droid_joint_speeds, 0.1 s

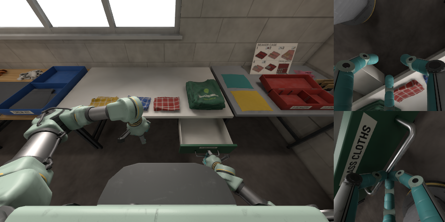R joints -12 38 -32 110 12 -60 -114, 362 -273 725, 59 0 -80, -80 -1 -59, 0, tips 0 -13 143, 6 3 146, -4 3 146. L joints 65 35 -76 130 112 -129 37, 393 130 985, 14 1 -99, 13 99 2, 48, tips 0 32 146, 28 -16 146, -28 -16 147. Torso joints 469. Base. Head 0 49. Camera 103 -1 1502, 66 0 -75, 0 -100 0

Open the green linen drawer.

[0.00, 0.00, 0.00, 0.00, 0.00, 0.00, 0.00, 0.75, 0.000, 0.000, 0.000, 0.000, 0.000, 0.000, 0.000, 0.000, 0.000, 0.00, 0.00, 0.00, 0.00, 0.00, 0.00, 0.00, 0.66, 0.000, 0.000, 0.000, 0.000, 0.000, 0.000, 0.000, 0.000, 0.000, 0.000, 0.000, 0.000, 0.00, 0.00, 0.00]
